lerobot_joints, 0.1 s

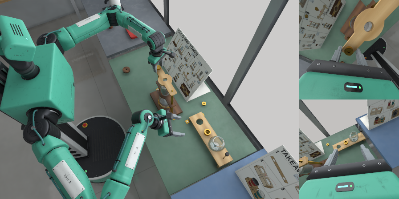R joints 89 60 -89 122 43 -72 -108, 645 -285 348, 76 -6 -64, -7 -100 1, 74. L joints 86 30 -80 92 87 -97 -167, 623 115 301, 0 -1 -100, -75 -66 0, 46. Torso joints 641. Base. Camera 514 -610 1215, 2 50 -87, 98 -18 -8
{"right_j1.pos": 89.4, "right_j2.pos": 60.2, "right_j3.pos": -88.7, "right_j4.pos": 121.5, "right_j5.pos": 42.9, "right_j6.pos": -72.1, "right_j7.pos": -107.6, "right_grip.pos": 67, "left_j1.pos": 86.4, "left_j2.pos": 29.9, "left_j3.pos": -80.5, "left_j4.pos": 92.2, "left_j5.pos": 87.0, "left_j6.pos": -96.9, "left_j7.pos": -166.8, "left_grip.pos": 42, "t1.pos": 641.2, "forward.pos": 0.0, "left.pos": 0.0, "turn_left.pos": 0.0}

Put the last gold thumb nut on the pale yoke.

{"right_j1.pos": 89.4, "right_j2.pos": 60.2, "right_j3.pos": -88.7, "right_j4.pos": 121.6, "right_j5.pos": 42.9, "right_j6.pos": -72.1, "right_j7.pos": -107.6, "right_grip.pos": 67, "left_j1.pos": 86.8, "left_j2.pos": 29.9, "left_j3.pos": -80.2, "left_j4.pos": 92.3, "left_j5.pos": 87.5, "left_j6.pos": -97.4, "left_j7.pos": -166.7, "left_grip.pos": 42, "t1.pos": 641.2, "forward.pos": 0.0, "left.pos": 0.0, "turn_left.pos": 0.0}
